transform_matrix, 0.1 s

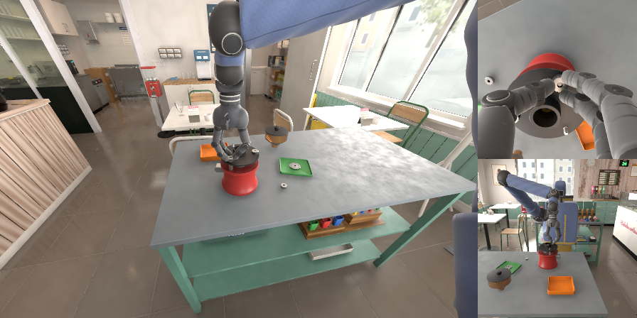R 619 -47 1028, 0 0 -100, 36 93 1, 6, tips 0 -15 176, 15 15 178, -15 14 177. Camera 143 -15 1336, 82 -10 -57, -12 -99 0
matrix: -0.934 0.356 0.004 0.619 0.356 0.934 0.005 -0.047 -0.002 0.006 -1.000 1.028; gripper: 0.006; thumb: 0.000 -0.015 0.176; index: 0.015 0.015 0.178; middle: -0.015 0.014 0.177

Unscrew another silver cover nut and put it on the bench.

matrix: -0.998 -0.055 0.001 0.619 -0.055 0.998 -0.002 -0.047 -0.001 -0.002 -1.000 1.026; gripper: 0.000; thumb: 0.000 -0.012 0.175; index: 0.015 0.011 0.177; middle: -0.015 0.011 0.177
